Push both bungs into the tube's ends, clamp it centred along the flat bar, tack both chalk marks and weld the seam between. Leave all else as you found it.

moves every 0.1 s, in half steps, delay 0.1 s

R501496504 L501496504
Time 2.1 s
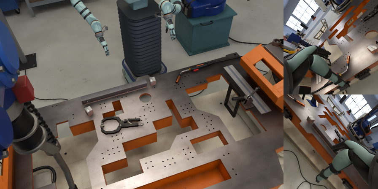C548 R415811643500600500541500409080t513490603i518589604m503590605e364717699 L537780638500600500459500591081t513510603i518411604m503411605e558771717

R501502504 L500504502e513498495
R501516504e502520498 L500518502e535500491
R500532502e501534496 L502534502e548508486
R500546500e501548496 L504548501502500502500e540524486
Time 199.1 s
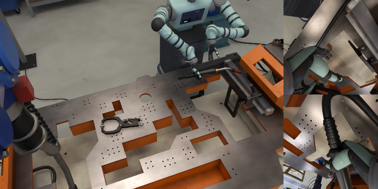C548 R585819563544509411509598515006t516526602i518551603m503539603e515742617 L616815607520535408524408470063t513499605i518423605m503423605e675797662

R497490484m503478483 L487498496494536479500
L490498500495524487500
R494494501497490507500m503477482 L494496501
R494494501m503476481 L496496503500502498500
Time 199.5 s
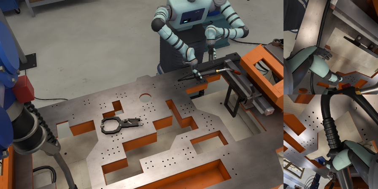C548 R586818561547508412506599512005t515527602i518551603m503539603e515741617 L614815606505530405507405470063t513499605i518423605m503423605e675797663

L498496502
Rm503477483
hold
hold
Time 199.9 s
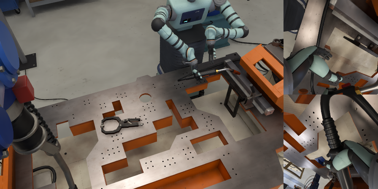C548 R585818561547508412506599512005t515527602i518551603m503539603e515741617 L614815606505531405507405470063t513499605i518423605m503423605e675797663

hold
hold
Rt492527488m503476482
hold
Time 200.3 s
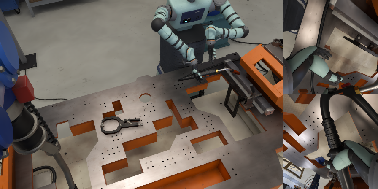C548 R585818561547508412506599512005t514527602i518551603m503539603e515741617 L614815606506531405507405470063t513499605i518423605m503423605e675797663

hold
hold
hold
hold
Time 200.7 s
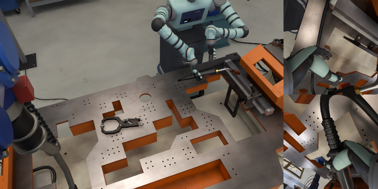C548 R585818561547508412506599512005t514527602i518551603m503539603e515741617 L614815606506531405507405470063t513499605i518423605m503423605e675797663

hold
hold
hold
hold
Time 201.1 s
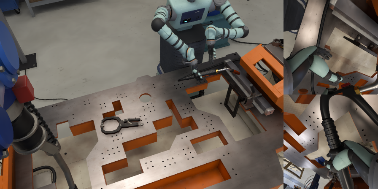C548 R585818561547508412506599512005t514527602i518551603m503539603e515741617 L614815606506531405507405470063t513499605i518423605m503423605e675797663

hold
R500494500497492505500 L500496498500502500500t500502500i500498500m500498500
R504494497495492507500 L501496494t500504500i500496500m500496500
R509492496492492512500 L504498487t500503500
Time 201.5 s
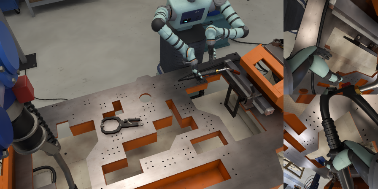C548 R586818560547507412505599510005t514527602i518551603m503539603e516741616 L614815605505531405507405470067t513501605i518421605m503421605e676797663

R517490495489490515500 L504498481500502500500
R521490494487490515500e531508494 L505498475
R521490494485492515500e525514493 L507498466500502500500
R521490492485492517500m503477483e527510495 L508496460500504500500
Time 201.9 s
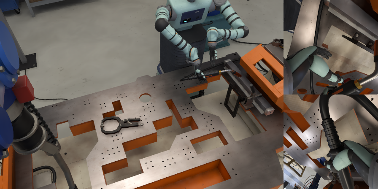C548 R591817559548503412496600502005t513527602i518551603m503539603e522742615 L616816598503531405507405469070t513502605i518419605m503419605e675797662

R523488491487490517500e532508496 L511498455500506500500
R523488493487490515500e536500499 L513498453500504500500
R521488492485490515500e538504498 L511498453500504500500
R523490491485490515500e532510498 L511498455500504502500
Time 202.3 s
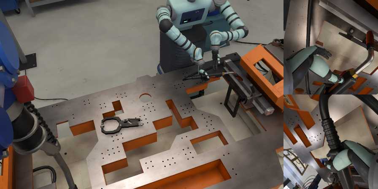C548 R597816557549499413487599491005t513527602i518551603m503539603e530743615 L618816587500532405506405468070t513502605i518419605m503419605e674796661

R521490492487492515500e526514497 L509498455500504502500
R518494490490492512500m503478484e522518496 L508498460500504500500
R516498489492492510500e518518496 L509498464500504498500
R514500487495492507500e516518497 L506498470
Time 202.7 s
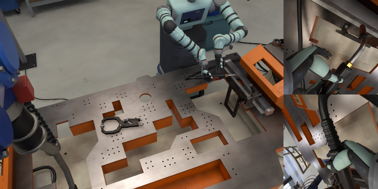C548 R602816555550496413480597484005t512527601i518551603m503539603e535747614 L621817577497533406505406467070t513502605i518419605m503419605e671795659

R510504488m503477482e512516498 L504496479500502500500
R504502491e505516497 L502496487
R501500494e504512497 L500496492
hold
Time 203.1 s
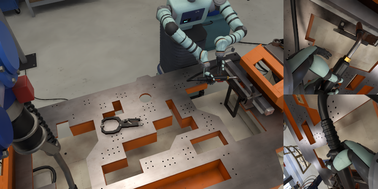C548 R604818553550496413479596483005t511527601i518551603m503539603e537749614 L622817573496533406505406467070t513502605i518419605m503419605e670794658

R498494500m503478484 L500496502500500500500
hold
L498496502
R496494499 L498498500
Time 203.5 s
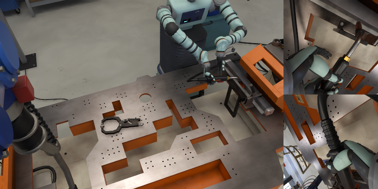C548 R604818553550496414479596483005t511527601i518551603m503539603e537749614 L622817573496533406505406467070t513502605i518419605m503419605e670794658

R497496496 L498506488492492502500
R498498492502494502500 L497516476484482503500
R499502486504494501500 L497522466482478502500
R500504480506492501500 L498524460484478501500
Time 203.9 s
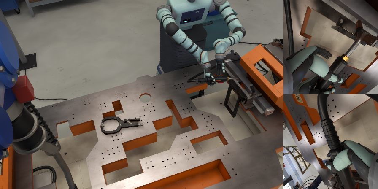C548 R605819551550497413480597485005t511527601i518551603m503539603e538750614 L622820568506525403509403476070t513502605i518419605m503419605e666797658

R499508476506492501500 L500526457484478501500
R501510473508494500500 L502526457486480501500
R501510473508494500500 L501520463494488499500
R501508473508492500500t496526489 L503512473502496498500
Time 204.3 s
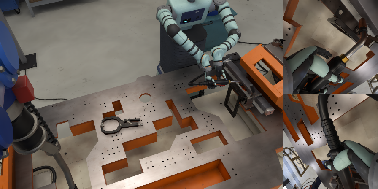C548 R606823545549501413481598491005t511527601i518551603m503539603e541753614 L623826558519517403512402485070t513502605i518419605m503419605e657797655

R503508473508492500500 L506508476507500496500
R501510473506492501500e512528498 L506506476507500496500
R501512473506490501500e505534497 L504508479508500498500
R499510474508490500500 L504508479508500498500
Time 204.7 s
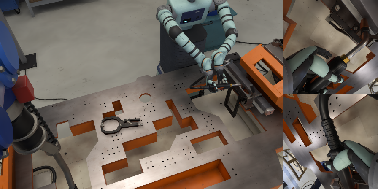C548 R607827539548505413483598496005t512527601i518551603m503539603e544759614 L625829552520522404511403480070t513502605i518419605m503419605e651793652

R499508476508490500500 L504506479505500497500
R498504480506490501500e510526498 L503504483505500497500t500498500i500502500m500503500
R497502486504490501500 L502500489t500496500i500505500m500506500
R494500491 L501498496502500500500t500496500
